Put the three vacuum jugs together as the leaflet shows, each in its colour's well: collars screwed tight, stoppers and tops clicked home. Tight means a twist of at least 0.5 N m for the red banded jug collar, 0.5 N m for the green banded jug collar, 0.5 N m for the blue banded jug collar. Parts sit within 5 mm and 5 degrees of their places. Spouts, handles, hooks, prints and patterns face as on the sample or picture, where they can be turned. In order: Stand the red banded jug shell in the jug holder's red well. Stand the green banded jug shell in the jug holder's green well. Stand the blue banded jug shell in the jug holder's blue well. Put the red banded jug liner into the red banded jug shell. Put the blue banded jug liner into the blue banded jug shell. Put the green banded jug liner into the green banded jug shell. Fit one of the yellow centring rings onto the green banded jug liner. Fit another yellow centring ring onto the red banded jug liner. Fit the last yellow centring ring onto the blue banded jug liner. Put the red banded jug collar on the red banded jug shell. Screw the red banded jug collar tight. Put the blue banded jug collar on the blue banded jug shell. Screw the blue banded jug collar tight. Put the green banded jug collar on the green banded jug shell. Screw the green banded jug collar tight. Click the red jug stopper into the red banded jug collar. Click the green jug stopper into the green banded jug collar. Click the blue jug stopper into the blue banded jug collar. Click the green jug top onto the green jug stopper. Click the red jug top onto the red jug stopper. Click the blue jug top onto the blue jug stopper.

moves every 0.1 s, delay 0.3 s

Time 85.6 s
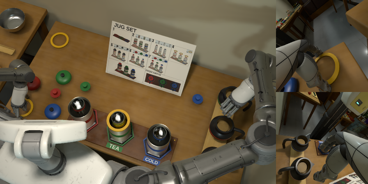C565 R601806373500600500418500443076t511505634i525597636m507597636r489597631e592731314 L353879404500600498517502599095t510503634i525391636m507393635r489457568e322767385

L523462494500497500500t500479501i500508502r500499497
L529458492500496500500t500479501r500499497
L536457491500495500500t500479501r500499497
L542456490499495500500t500479501
L545456489499494499500t500479502r500499498
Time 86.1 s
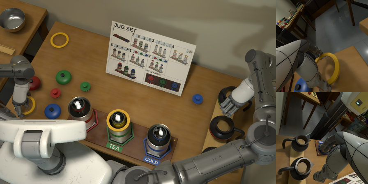C565 R600806373500600500418500443076t511505634i525597636m507597636r489597631e592731314 L362864402500600499513501599095t510503634i526391636m507393635r489456563e319757386

L546456489499494499500t500479502r500498499
L546456489499494500500t500479502
L546456489499494500500t500479501e512493516
L546456489499494499500t500479501e514494517
L546458489499494499500t500479501e518497519
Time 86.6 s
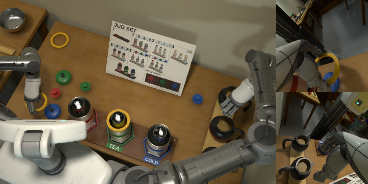C565 R601806373500600500418500443076t511505634i525597636m507597636r489597631e592731314 L385841397499600499503501600095t510503634i526391636m507393635r489453560e321751390

L548464489499494499500t500479501
L550472488499494499500t500479501
L550482488499494499500t500479501
L549492488499494499500t500479501
L545500489500494499500t499479502
